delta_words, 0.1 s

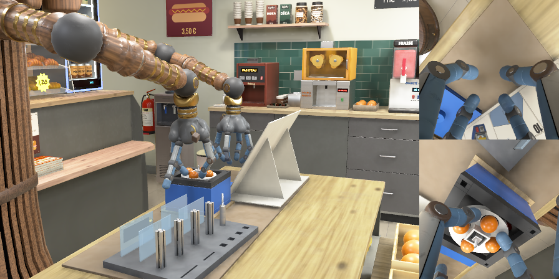R -54 358 1396, 7 99 12, -84 0 54, 42, tips 0 -31 178, 137 0 165, 0 30 178, -130 0 169. L 91 406 1796, 0 100 0, 41 1 91, 54, tips 0 36 179, 37 0 179, 0 -37 179, -36 0 179. Base. Camera 493, 0 18 98, 100 1 0

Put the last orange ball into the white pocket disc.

R up 2 away 1 open 6t500498501i509500492m500503501r484500488 L right 0 open 1t500501500i501500499m500500500r500500500 B500500500
